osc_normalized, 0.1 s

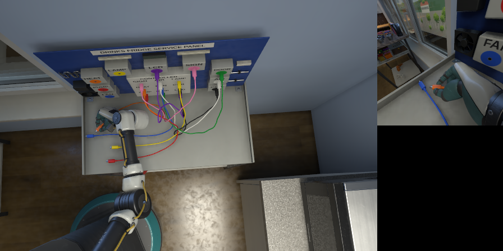R 496 -309 14, -15 66 -73, 98 22 0, 2, tips 16 34 125, 16 57 126, 6 45 64, -10 42 57, -22 42 52. Base. Camera 142 -557 1270, 16 -7 -98, -41 -91 0

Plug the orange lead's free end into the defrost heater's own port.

[0.000, 0.000, 0.000, 0.000, 0.000, 0.000, 1.00, 0.000, 0.000, 0.000, 0.000, 0.000, 0.000, 0.000, 0.000, 0.000, 0.000, 0.000, 0.000, 0.000, 0.000, 0.000, 0.000, 0.000, 0.000]
